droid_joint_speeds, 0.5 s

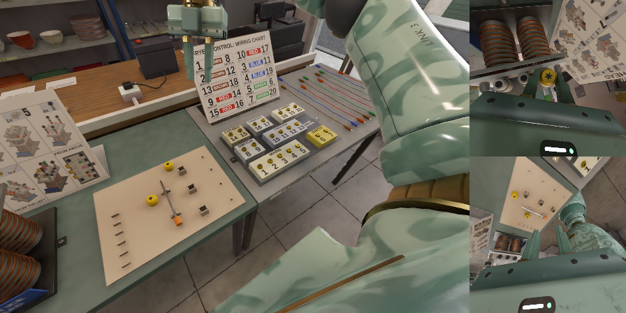R joints 121 32 -101 66 -97 129 35, 532 -194 326, -28 27 -92, -70 -72 1, 30. L joints 97 64 -96 47 -62 100 23, 565 466 205, 29 -75 -59, 90 0 44, 32. Torso joints 294. Base. Camera 149 -42 519, 54 -35 -76, -54 -84 0

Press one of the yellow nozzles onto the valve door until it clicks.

[0.00, 0.00, 0.00, 0.00, 0.00, 0.00, 0.00, 0.72, -0.06, -0.03, 0.01, -0.01, 0.04, -0.06, 0.00, 1.00, 0.000, 0.000, 0.000, 0.000]
